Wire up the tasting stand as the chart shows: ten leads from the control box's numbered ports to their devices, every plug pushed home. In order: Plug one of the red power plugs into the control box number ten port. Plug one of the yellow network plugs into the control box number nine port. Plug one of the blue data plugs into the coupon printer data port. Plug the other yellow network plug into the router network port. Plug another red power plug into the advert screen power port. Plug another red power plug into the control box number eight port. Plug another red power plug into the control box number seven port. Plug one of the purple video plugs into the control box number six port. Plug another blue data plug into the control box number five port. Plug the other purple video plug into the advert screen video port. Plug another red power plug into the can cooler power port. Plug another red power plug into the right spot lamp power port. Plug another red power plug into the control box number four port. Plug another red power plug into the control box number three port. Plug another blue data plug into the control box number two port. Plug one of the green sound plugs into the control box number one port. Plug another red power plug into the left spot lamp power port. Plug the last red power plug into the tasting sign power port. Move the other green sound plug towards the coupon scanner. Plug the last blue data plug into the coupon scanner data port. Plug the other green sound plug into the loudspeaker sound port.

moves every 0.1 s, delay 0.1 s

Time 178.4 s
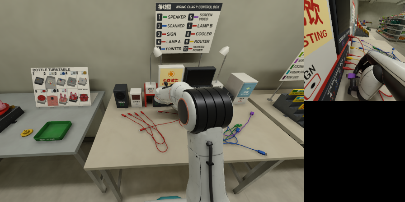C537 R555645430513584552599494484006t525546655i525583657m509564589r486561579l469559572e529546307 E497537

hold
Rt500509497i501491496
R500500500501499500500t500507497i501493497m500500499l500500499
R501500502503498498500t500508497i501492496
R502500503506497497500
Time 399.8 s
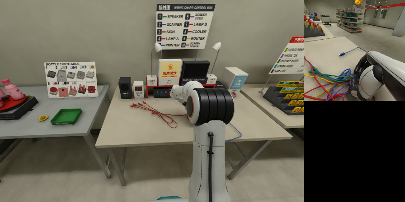C537 R589649409539585536568500427006t524547654i525588657m509562606r486557594l470556584e537551316 E497537

hold
hold
Rt500504500i500497500
hold
hold
Rt500503500i501496499
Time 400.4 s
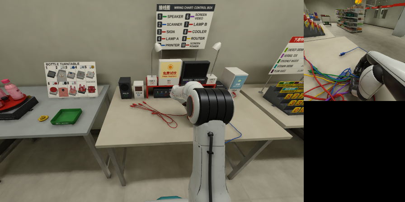C537 R589650409538585536568500427002t524550654i525586657m509562606r486557594l470556584e537551316 E497537

hold
Rt500502500i501496500
Rt500503500i500496500
Rt500503500i500496500
Rt500503500i500495500
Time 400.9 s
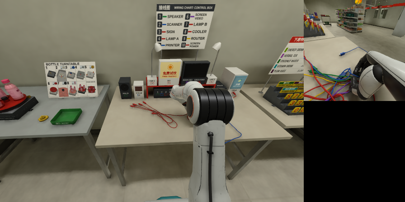C537 R589650409538585536568500427000t524554655i526581657m509562606r486557594l470556584e537551316 E497537

Rt500504500i500495500
Rt500504500i501495500
Rt500504500i501494499
Rt500501499i500498499
Rt501506496i501493496m500500498r500500498l501500499
Rt501511494i502489493m500499495r500500496l501501496
Rt502514493i503486492r500500496
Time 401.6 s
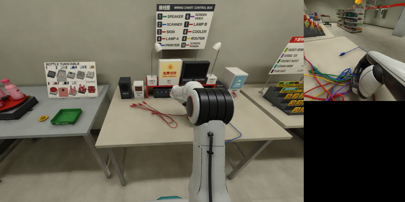C537 R589650409538585536568500427000t524556655i526577658m509562605r486557594l470556584e537551316 E497537

Rm500500495r500500496l501501496
Ri502487493m500500495r500500496l501501497
Rr500500496l500501497
Rm500500496r500501496l500501497
Rm500500496r500501496l500501497
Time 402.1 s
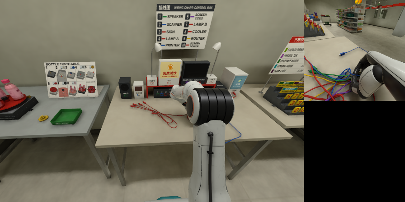C537 R589650409538585536568500427000t525557655i526576657m509561597r486557587l470557578e537551316 E497537

Rm500500496r500501496l500501497
Rm500500496r499501496l500501497
Rm500501497l500501497
Rm500501497r499502498
Rm500502498
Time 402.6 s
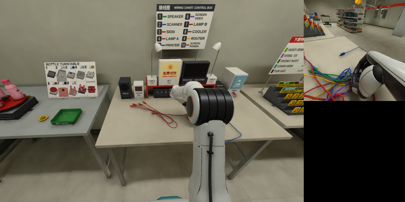C537 R589650409538585536568500427000t525557655i526576657m510562591r486558581l469559573e537551316 E497537

Rr500502499
R500496499499499501500r500502499
R500492499497497503500
R500488498496495504500
R500487498496495505500
R499487498496496505500
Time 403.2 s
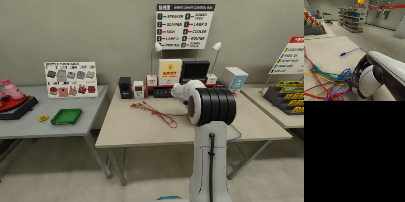C537 R589647409534588534571499430000t525557655i526576657m510564589r486561579l469559572e538550314 E497537

R499488498495496504500
R500488498495494504500
R503489499495493504500
R504491500495493504500
R504491501495492504500
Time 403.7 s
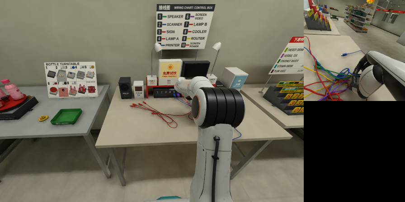C537 R588641408523593528578499437000t525557655i526576657m510564589r486561579l469559572e539548311 E497537

R504490500494492504500
R504490500494492504500
R505491501495492503500
R505491501495492503500
R504490501495492503500
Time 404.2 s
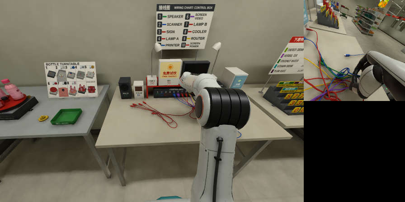C537 R590637408513597520586499450000t525557655i526576657m510564589r486561579l469559572e541547310 E497537

R504490501495491503500
R504491501494491503500
R504490501494491503500
R503493501495493502500
hold
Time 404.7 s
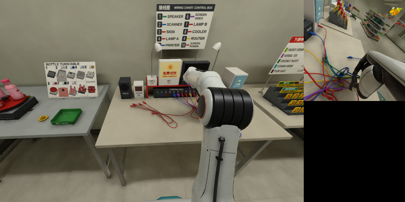C537 R592633408504599510594499465000t525557655i526576657m510564589r486561579l469559572e543547310 E497537

hold
hold
hold
hold
R501504498503503499500
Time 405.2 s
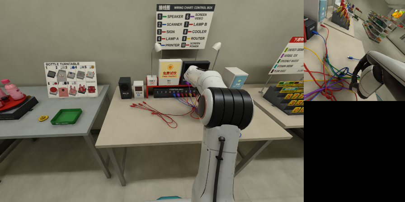C537 R592632408504600508595499467000t525557655i526576657m510564589r486561579l469559572e543548310 E497537

R502509497506506497500
R502511497507508497500
R502510498507508497500
R502511497507508497500
R502511497507508496500
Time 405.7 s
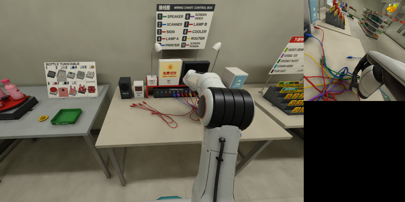C537 R593636408509598517591499458000t525557655i526576657m510564589r486561579l469559572e542547309 E497537

R500510497507508495500
R498510498507508495500
R497510498507509495500
R496510498507509495500
R496510498507509495500
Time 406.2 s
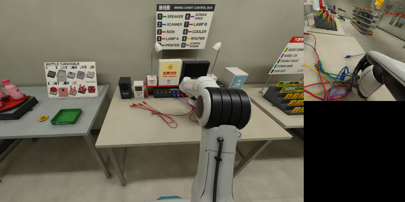C537 R594642408521594528583499444000t525557655i526576657m510564589r486561579l469559572e541547310 E497537

R497510498507509495500
R498509498506507495500
R498508499505505496500
R498508499504505497500
R498507499503504497500
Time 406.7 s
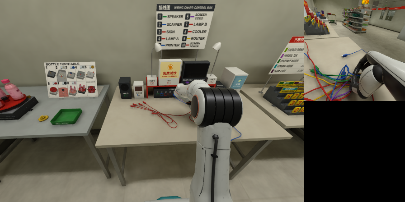C537 R593648408533587536574499433000t525557655i526576657m510564589r486561579l469559572e539549313 E497537

R498504499502503498500
R499501499501501499500
hold
hold
hold
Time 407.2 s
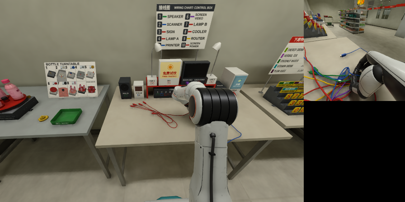C537 R592650409538585537571499430000t525557655i526576657m510564589r486561579l469559572e538550315 E497537

Rt501508495i502493495m500500503r500499502l501499502
Rt500498498i500502498m499498510r500499506l501497508
Rt499492500i499509500m499500510r500495510l501498508
Rt499491501i498509501m500499506r500497510l501498509
Rt500492501i499508501m500500503l500499506
Rt500497501i499502500m500500503r500500503
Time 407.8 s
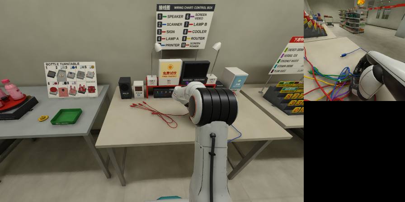C537 R592650409538585537571499430001t524551654i526583657m509563599r486557590l470557581e538550315 E497537

Rm500500503r500500502
Ri500499500m500500503
Rt500501500m500500503
Rm500500503
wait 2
R500494499501498500500
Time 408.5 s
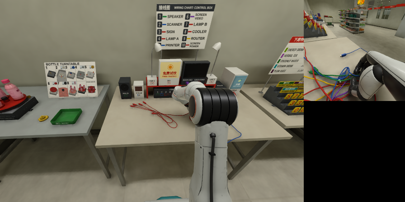C537 R592650409538585537571499430004t524548655i525586657m509562605r486557593l469556584e538550315 E497537

R499490499501496500500
R498488498500496500500
R498489499500495500500
R499492498500491500500
R500495496500488500500
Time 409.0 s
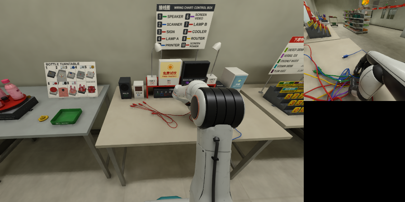C537 R592645409535585540576500434004t524548655i525586657m509562605r486557593l469556585e538547310 E497537

R499496495501486500500
R499496495501485500500
R499496495500486500500
R499496495500486500500
R499496495500485500500
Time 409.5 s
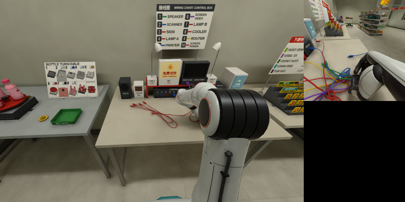C537 R590644407523585548591499459004t524548655i525586657m509562605r486557594l469556585e538542299 E497537

R499495495500485500500
R499495495500486500500
R499496496500487500500
R499498497500492500500
hold
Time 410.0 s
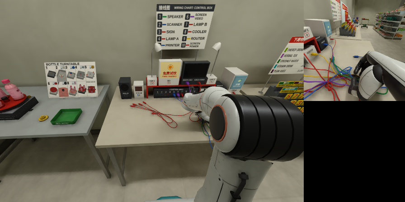C537 R589642406510585552598499482004t524548655i525586657m509562605r486557594l469556585e539538287 E497537

R500499499
hold
R501499500500501500500
R502500502500507500500
R503501503500513500500
R503502504500515500500
